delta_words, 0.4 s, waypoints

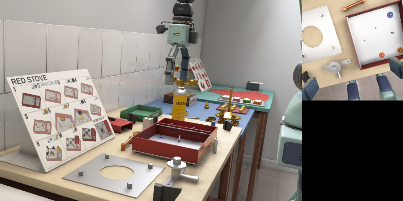R 94 140 1046, 0 100 0, 38 0 92, 138. Base. Camera 1236, 2 19 98, 100 -8 0

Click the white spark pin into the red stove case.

R right 28 up 15 away 56 cw 1 close 46
